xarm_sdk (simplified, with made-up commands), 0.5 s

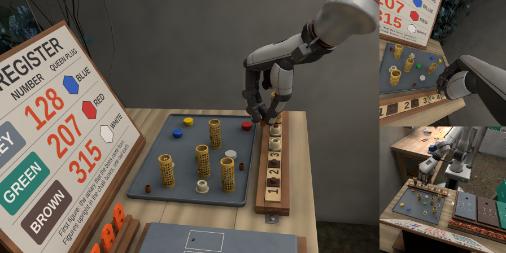R 554 -176 103, 9 -5 -99, 84 -54 10, 1, tips 21 55 177, 34 80 179, 9 74 177, -14 58 87, -30 57 78. Camera 479 542 498, 28 -82 -50, -96 -27 -9
arm.set_servo_cartesian([553.6, -176.4, 102.7, 174.3, -0.5, 57.1])
arm.set_gripper_position(4)
arm.move_thumb(20.5, 55.1, 177.2)
arm.move_index(33.9, 79.8, 178.9)
arm.move_middle(8.7, 74.4, 177.3)
arm.move_ring(-13.8, 58.0, 86.7)
arm.move_little(-30.4, 56.9, 78.4)

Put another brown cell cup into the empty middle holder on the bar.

arm.set_servo_cartesian([527.2, -172.9, 75.1, 175.2, -0.6, 59.8])
arm.set_gripper_position(1)
arm.move_thumb(21.9, 59.6, 176.1)
arm.move_index(33.7, 75.9, 177.6)
arm.move_middle(8.8, 74.3, 177.7)
arm.move_ring(-13.9, 58.2, 86.4)
arm.move_little(-29.9, 56.9, 78.4)
